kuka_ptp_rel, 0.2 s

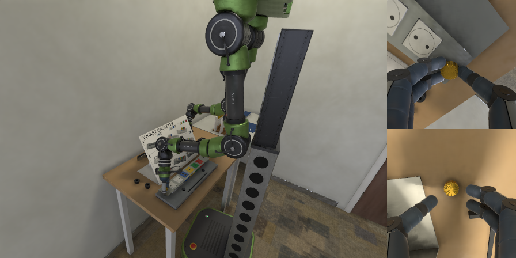R joints 20 1 74 38 -83 74, 435 -280 848, -1 -3 -100, -20 -98 3, 39, tips 0 -28 145, 12 28 146, -12 28 146. L joints 0 -19 96 -32 -95 -61, 290 270 867, 2 -6 -100, -45 89 -6, 15, tips 0 16 145, 12 -16 146, -12 -16 146. Torso joints 834. Base. Camera -80 851 1568, 34 -82 -46, -91 -41 6

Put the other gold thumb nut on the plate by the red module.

R: PTP_REL {A1 -0.31, A2 1.61, A3 -4.76, A4 0.37, A5 2.64, A6 -1.76}
L: GRIP(0.2)
